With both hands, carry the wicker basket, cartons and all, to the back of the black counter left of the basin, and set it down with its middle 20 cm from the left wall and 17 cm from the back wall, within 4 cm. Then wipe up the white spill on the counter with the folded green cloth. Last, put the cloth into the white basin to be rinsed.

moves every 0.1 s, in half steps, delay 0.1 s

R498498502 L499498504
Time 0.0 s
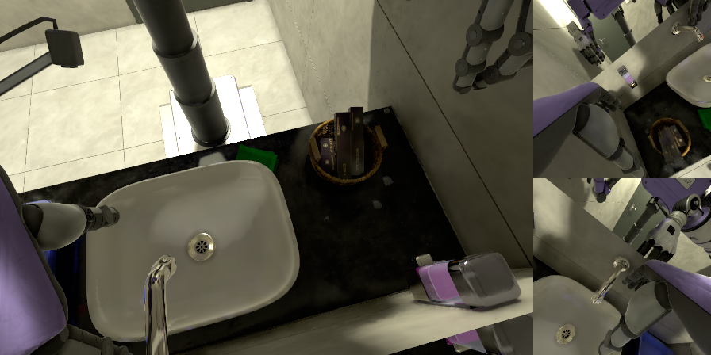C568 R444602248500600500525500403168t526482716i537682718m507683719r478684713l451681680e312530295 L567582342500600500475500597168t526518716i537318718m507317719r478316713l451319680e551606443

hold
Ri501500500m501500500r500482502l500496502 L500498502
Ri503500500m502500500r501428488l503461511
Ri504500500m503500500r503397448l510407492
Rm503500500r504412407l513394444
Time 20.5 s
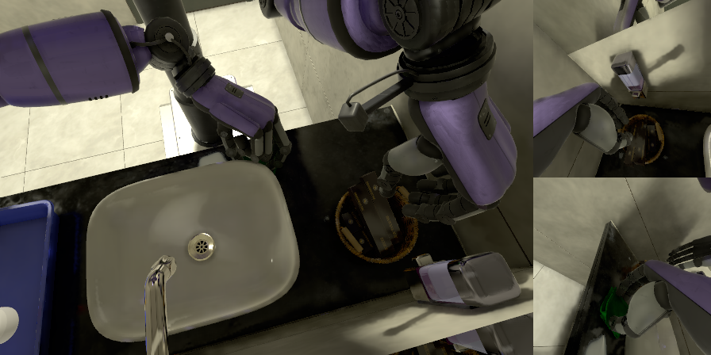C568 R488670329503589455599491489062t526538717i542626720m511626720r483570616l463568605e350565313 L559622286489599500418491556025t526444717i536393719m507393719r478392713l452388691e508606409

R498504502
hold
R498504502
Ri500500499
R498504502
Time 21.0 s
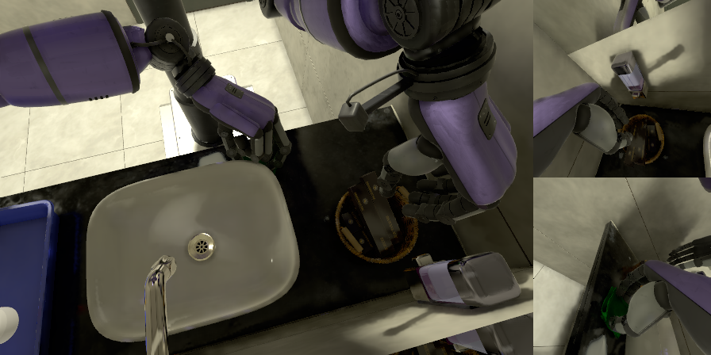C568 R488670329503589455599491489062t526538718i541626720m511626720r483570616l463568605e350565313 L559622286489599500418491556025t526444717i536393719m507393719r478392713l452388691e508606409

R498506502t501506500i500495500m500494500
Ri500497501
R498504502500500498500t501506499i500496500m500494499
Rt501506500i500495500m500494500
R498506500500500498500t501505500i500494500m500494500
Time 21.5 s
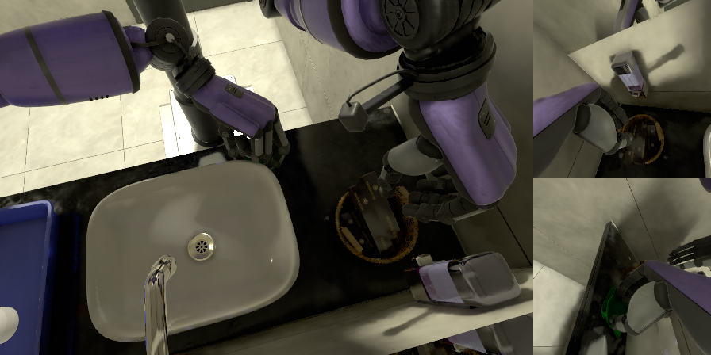C568 R488670329504589455599491489052t525543718i541623719m511619719r483570616l463568605e349566313 L559622286489599500418491556025t526444717i536393719m507393719r478392713l452388691e508606409

R498506500500500498500
R498506500499500496500t502505500i500494500m500494500
Rt502505500i500494500m500494500
R496506501500500498500t502505500i500493500m500494500
R496506501500500498500t502506500i500493500m500494500
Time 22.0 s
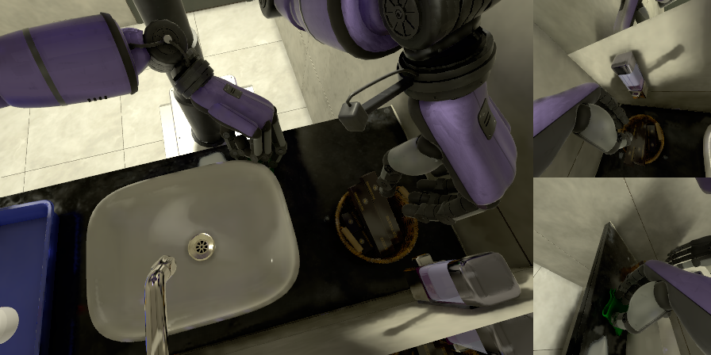C568 R488670329506589455599488489037t524549718i541615720m511610720r483570616l463568605e348567314 L559622286488599500418490556025t526444717i536393719m507393719r478392713l452388691e508606409

R496506501499500496500t502506500i500493500m500494500
R496508501499500496500t502506500i500493500m500494500
R496508501499500496500t502505500i500492500m500494500
R496508501501500496500t502505500i500492499m500494499
R496508501501500496500t502505500i500492499m500494499
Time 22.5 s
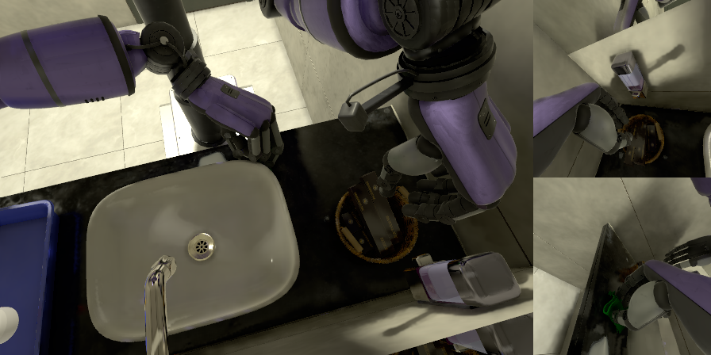C568 R488670329509589455598485490021t525557718i541606721m511601720r483570616l463568605e346568314 L559622286489599500418491556025t526444717i536393719m507393719r478392713l452388691e508606409

R496506501499500496500t502505500i500492499m500494500
R496506501499500494500t502506500m500495500
R496508501499500494500t502506500i500499500m500494500
R496508501499500494500t502502499i500501499m500493499
R496506501m500493499
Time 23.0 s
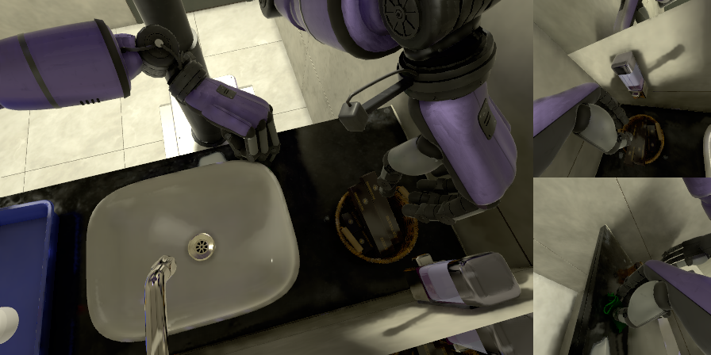C568 R488670329513588455597480490010t525561718i541600720m511595721r483570616l463568605e342570316 L559622286488599500418490556025t526444717i536393719m507393719r478392713l452388691e508606409

Rt502505499i500497499m500497498
Rt503518496i499490498m499492495r500500497l500501497
Rt504530491i497485495m499487492r500500495l501501495
Rt505536487i497483494m499483491r500500495
R498506502i497484494r500500495l501501496
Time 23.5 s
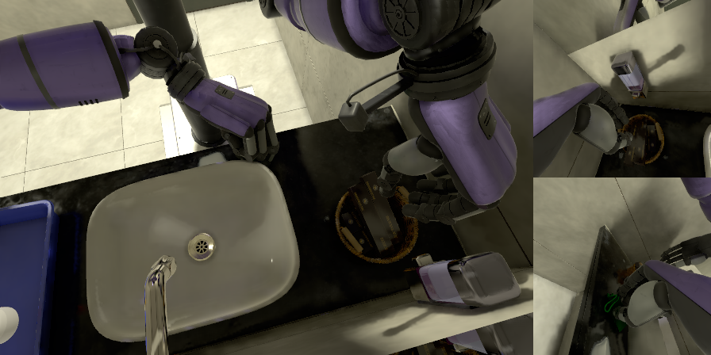C568 R488670329514588454597479490004t525565717i541597719m511594720r483570612l463569601e341571316 L559622286488599500418491556025t526444717i536393719m507393719r478392713l452388691e508606409

Rr500500495l501501496
Rm497482491r500501495l501501496
Rr500501495l501501496
R497506503500502500500r500501495l500501496
R488506509496508501500r499501495l500501496
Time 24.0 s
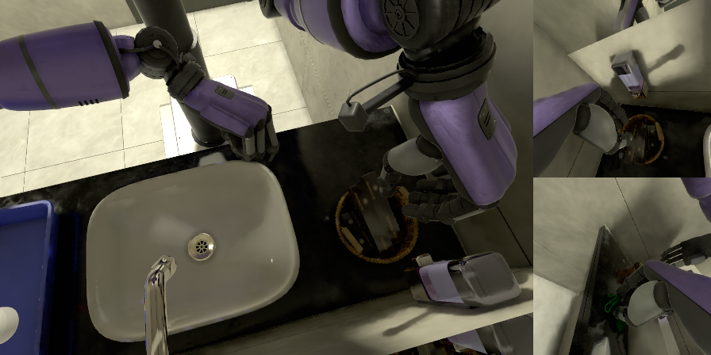C568 R488670329514588454597479490003t525566717i542597719m510593720r483571605l463571595e341571316 L559622286489599500418491556025t526444717i536393719m507393719r478392713l452388691e508606409

R477504517492514502500r499501495l500501496
R465506528488522503500r499502496l500501497
R456506534484528503500l500501498
R452506531482528504500r500503498
R450508523482526504500l500501499
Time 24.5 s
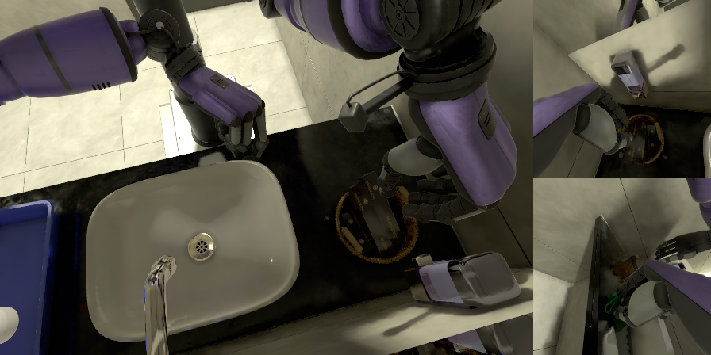C568 R480670333505584446594478474003t525566717i542596719m510593720r482573599l462573590e341580325 L559622286488599500418490556025t526444717i536393719m507393719r478392713l452388691e508606409

R449508511489518505500r499503499
R445506502493510506500
R441504491
R440504489
R442504486
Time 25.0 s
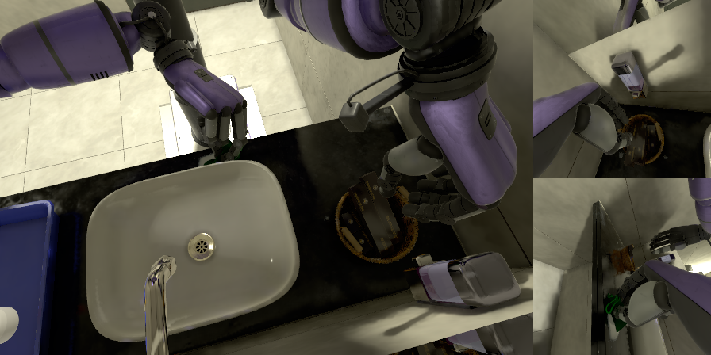C568 R466670334498580440591477466003t524566717i542596719m510593720r482576598l461574589e335587332 L559622286488599500418490556025t526444717i536393719m507393719r478392713l452388691e508606409

R442502488
R442502486
R442502486
R442502486
R442502486
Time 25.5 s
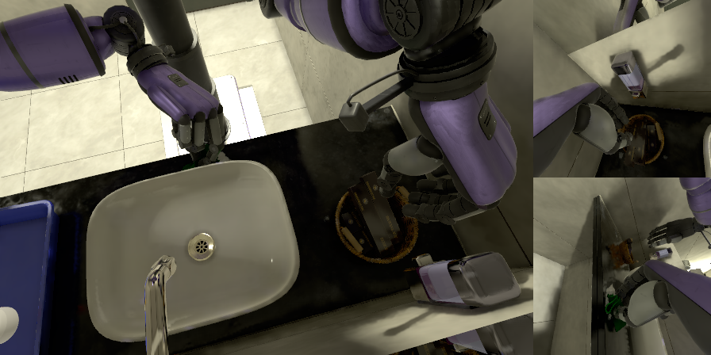C568 R451670331498580440591477466003t524566717i542596719m510593720r482576598l461574589e320584331 L559622286488599500418490556025t526444717i536393719m507393719r478392713l452388691e508606409

R448502485
R459502482
R486500483
R515502486
R541502499
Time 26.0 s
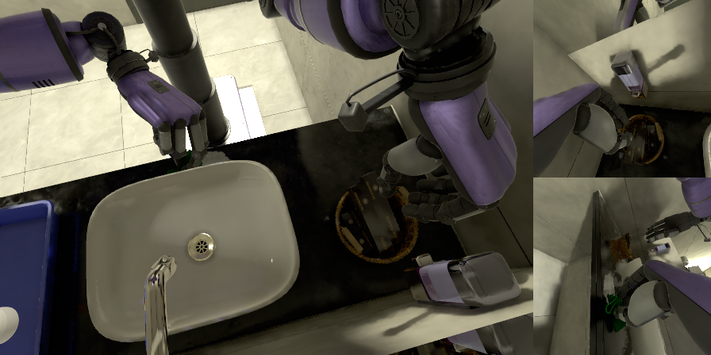C568 R442670326498580440591477466003t524565717i542596719m510593720r482576598l461574589e308581330 L559622286489599500418491556025t526444717i536393719m507393719r478392713l452388691e508606409

R558500512
R566502518
R566504520
R566504520
R566504522
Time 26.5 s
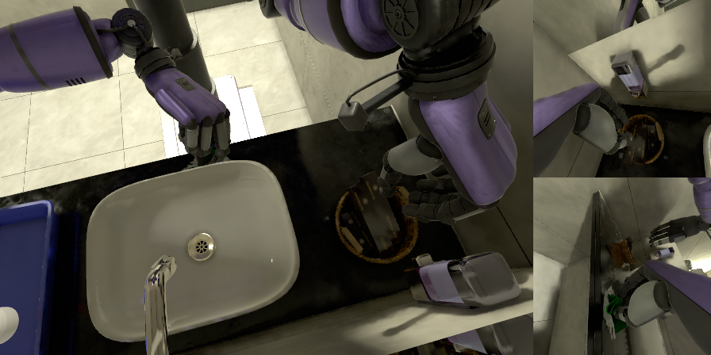C568 R458671328496580440591478465003t524565717i541595718m510593720r482576598l461574589e322586333 L559622286489599500418491556025t526444717i536393719m507393719r478392713l452388691e508606409

R566504522
R566504520
R566506520
R562504519
R551504517
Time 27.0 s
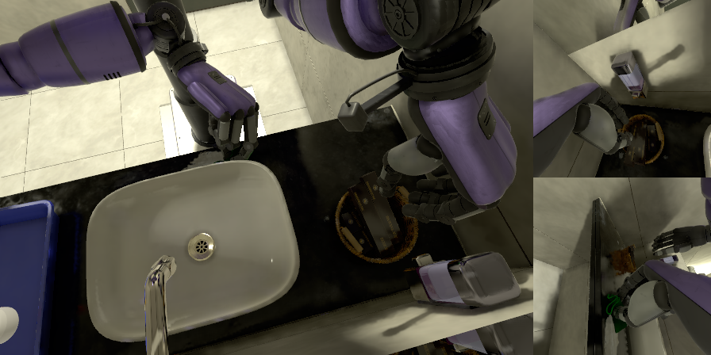C568 R475671333495580440591479465003t524565717i541595718m510593720r482576598l461574589e338591339 L559622286489599500418491556025t526444717i536393719m507393719r478392713l452388691e508606409

R536506515
R518504508
hold
hold
Re499490486
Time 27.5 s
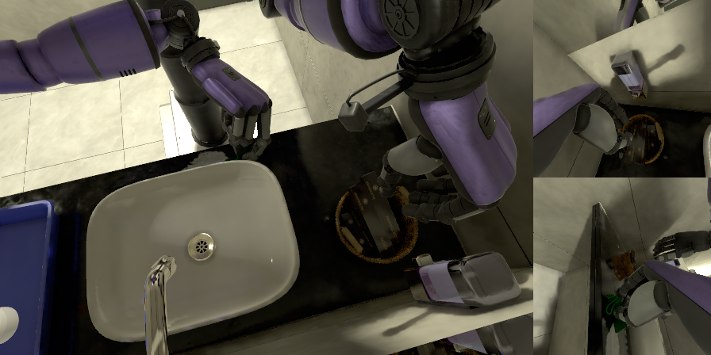C568 R482671335496580440591478465003t524565717i541595718m510593720r482576598l461574589e345593342 L559622286489599500418491556025t526444717i536393719m507393719r478392713l452388691e508606409

hold
R500498502
R499486504
R497468507
R495452507
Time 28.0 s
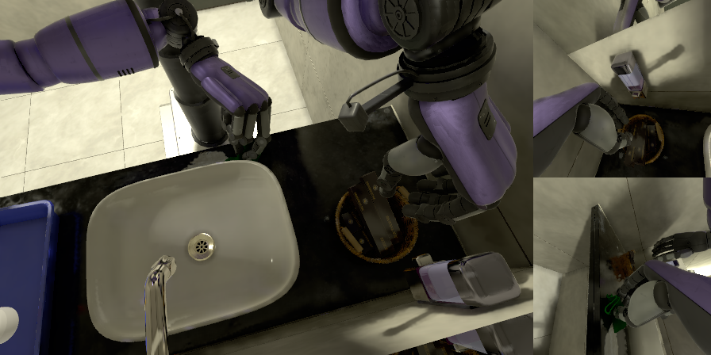C568 R482669335497580440591478466003t524565717i542595719m510593720r482576598l461574589e345592341 L559623286488599500418490556025t526444717i536393719m507393719r478392713l452388691e508606409

R491434506500502500500
R489418505500504500500
R485408499498506500500
R482408492498506500500
R478418476498508500500
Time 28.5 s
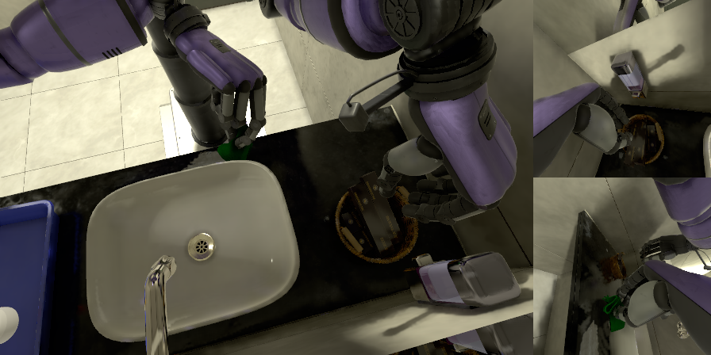C568 R479649336497580441590477464003t524565717i542595719m510593720r482576598l461574589e342591338 L559622286488599500418490556025t526444717i536393719m507393719r478392713l452388691e508606409

R476432458498510500500
R474450438497510503500
R475466424496510501500
R474480411498510500500
R475492405498508500500
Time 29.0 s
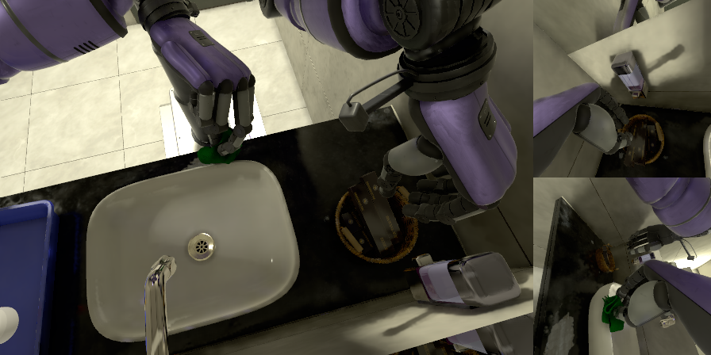C568 R473635321493580441588477458003t524565717i542595718m510593720r482576598l461574589e337587333 L559622286488599500418490556025t526444717i536393719m507393719r478392713l452388691e508606409

R475496399498508498500
R474498399497508497500
R474498403497508497500
R476504411497506497500
R478518421496506499500
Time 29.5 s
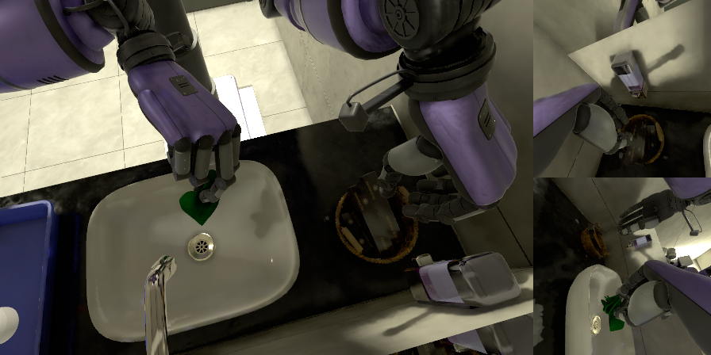C568 R466635294489581442584477452003t524565717i542595718m510593720r482576598l461574589e327581327 L559622286488599500418491556025t526444717i536393719m507393719r478392713l452388691e508606409

R483532434
R487552452497502497500
R490566465497502497500
R493574479
R497574486
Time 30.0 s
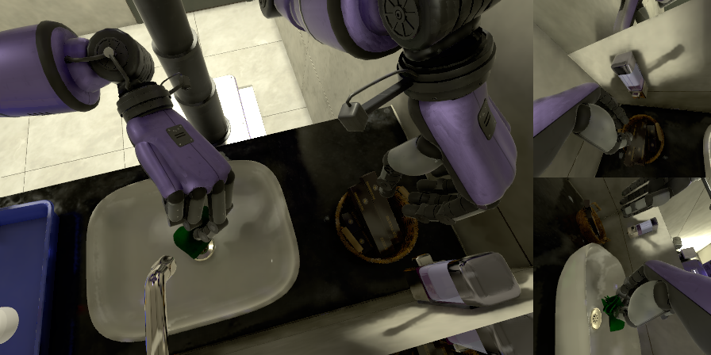C568 R462648279487580442583477449003t524565717i542595718m510593720r482576598l461574589e322581327 L559622286489599500418491556025t526444717i536393719m507393719r478392713l452388691e508606409

R499566494
R500554498
R500538500
R498526502
R499512504
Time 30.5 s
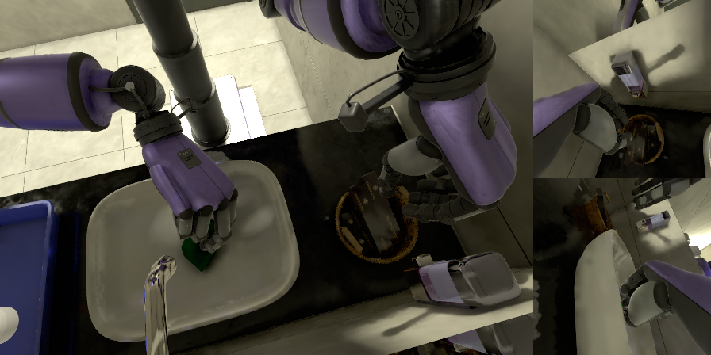C568 R462662276487580441583476449003t524565717i542595718m510593720r482576598l461574589e323585332 L559622286489599500418491556025t526444717i536393719m507393719r478392713l452388691e508606409

R499504504
hold
hold
hold
Rt505528490i497490496m500487493r500499501l501499502
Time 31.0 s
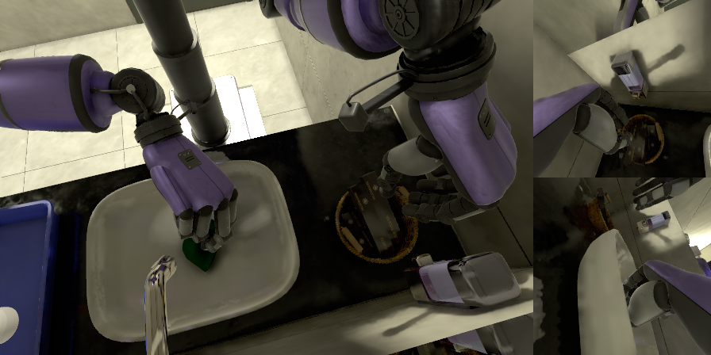C568 R462663276488580441583475449003t524565717i542595718m510593720r482576598l461574589e322586333 L559622286489599500418491556025t526444717i536393719m507393719r478392713l452388691e508606409

Rt504508496i499504499m501503497r501496505l500500505
Rt503487500i500518501m501519499r500498509l502496511
Rt502480501i500519501m500523500r500497514l502496512
Rt501477502i500520501m500522501
Ri500514500m500510500r500498508l501498505
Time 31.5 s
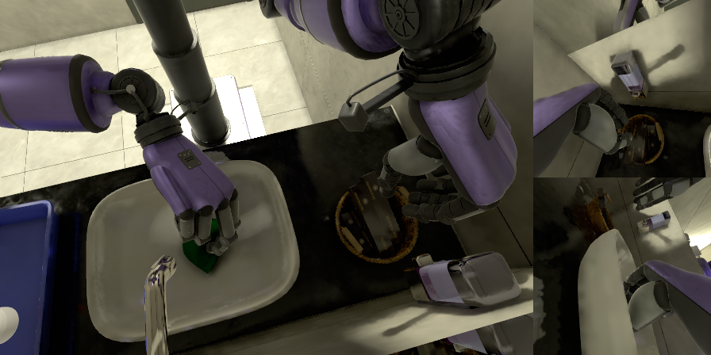C568 R462663276488580441583475449035t526552717i541613719m511613719r482571610l462569601e322586333 L559622286489599500418490556025t526444717i536393719m507393719r478392713l452388691e508606409

Rt500496500i500510500m500502500l501499502
Rt500502500i500504500
R500490502t500494500i500505500m500507500
R498476502i500503500m500508500
R499456504
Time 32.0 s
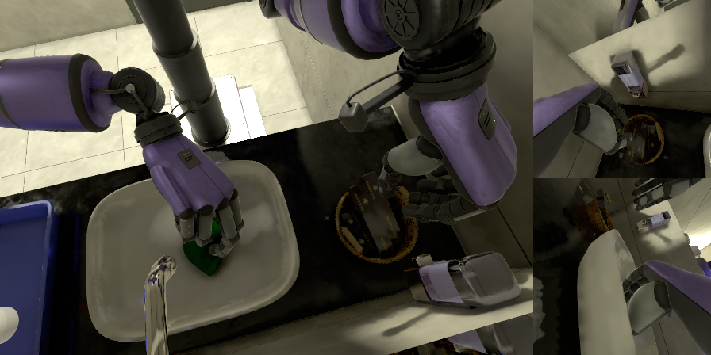C568 R462662276488580441583475449057t526542718i541626719m511622719r483570616l463568604e322586333 L559622286488599500418490556025t526444717i536393719m507393719r478392713l452388691e508606409

R498440509
R495428515t500499500m500501500
R489422525
R484418538
R478416548
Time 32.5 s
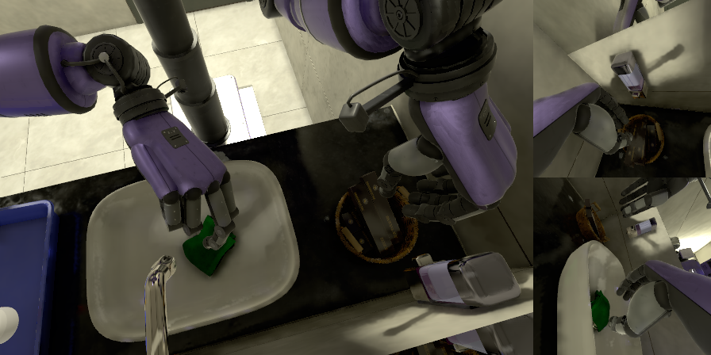C568 R460645280489580441583474450064t526537718i541627719m511627719r483570616l463568604e318583330 L559623286488599500418490556025t526444717i536393719m507393719r478392713l452388691e508606409

R477420552
R477426552
R481440543
R485454532
R492474520
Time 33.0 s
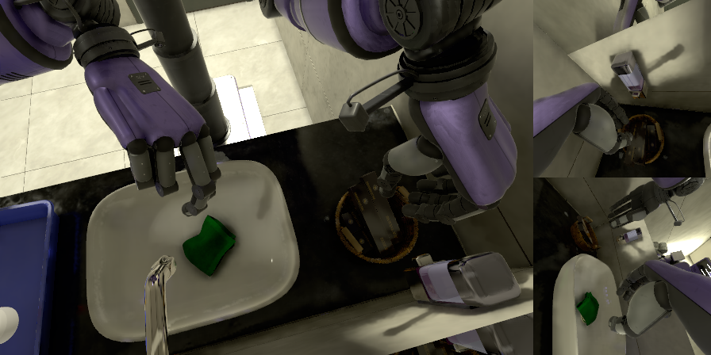C568 R454625292490580441583474450064t526537718i541627719m511627719r483570616l463568604e314583331 L559622286488599500418490556025t526444717i536393719m507393719r478392713l452388691e508606409

R498490511
hold
hold
hold
hold
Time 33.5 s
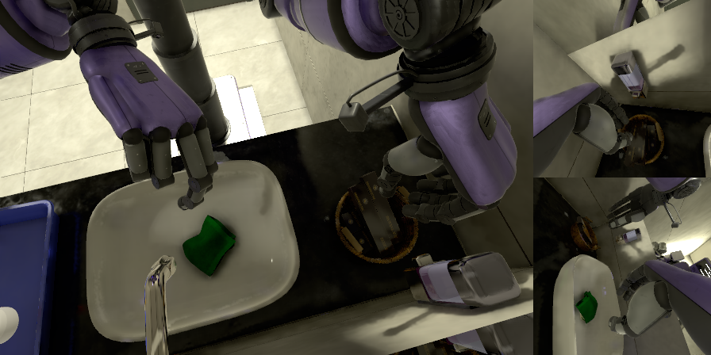C568 R454623293488580441583475449064t526537718i541627719m511627719r483570616l463568604e315583331 L559622286489599500418491556025t526444717i536393719m507393719r478392713l452388691e508606409

hold
hold
hold
hold
hold
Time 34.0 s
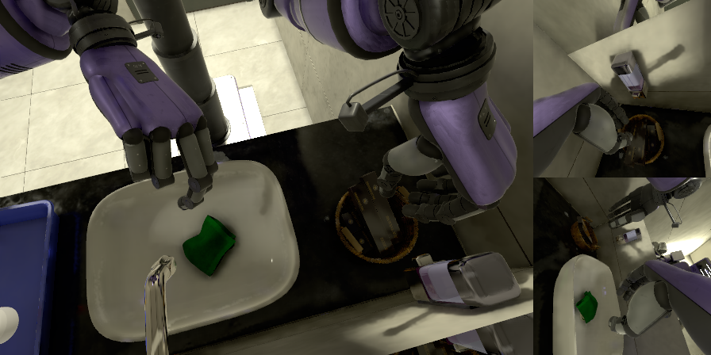C568 R454623293488580441583475449064t526537718i541627719m511627719r483570616l463568604e315583331 L559622286489599500418490556025t526444717i536393719m507393719r478392713l452388691e508606409

hold
hold
hold
hold
hold
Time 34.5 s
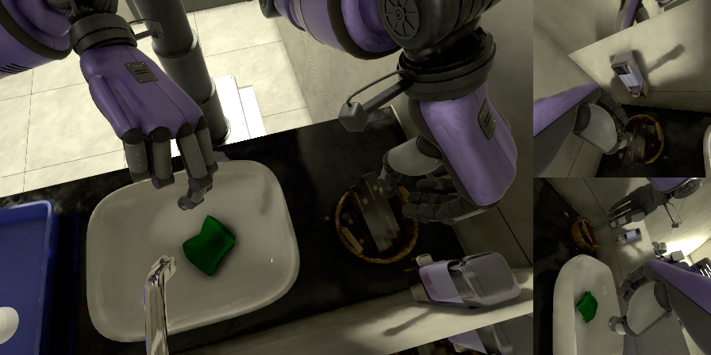C568 R454623293488580441583475449064t526537718i541627719m511627719r483570616l463568604e315583331 L559622286488599500418490556025t526444717i536393719m507393719r478392713l452388691e508606409

hold
